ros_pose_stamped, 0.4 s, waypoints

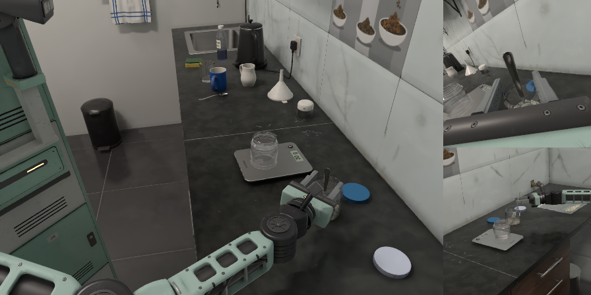R 718 549 130, 5 100 -2, 100 -5 -7, 54. Camera 895 -84 659, -51 65 -56, 81 59 -4
pose: {position: {x: 0.7178, y: 0.5492, z: 0.1300}, orientation: {x: -0.535, y: -0.473, z: -0.490, w: 0.500}}
gripper: {position: 0.0544}

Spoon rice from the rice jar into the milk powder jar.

pose: {position: {x: 0.7171, y: 0.5477, z: 0.1343}, orientation: {x: -0.692, y: -0.387, z: -0.475, w: 0.382}}
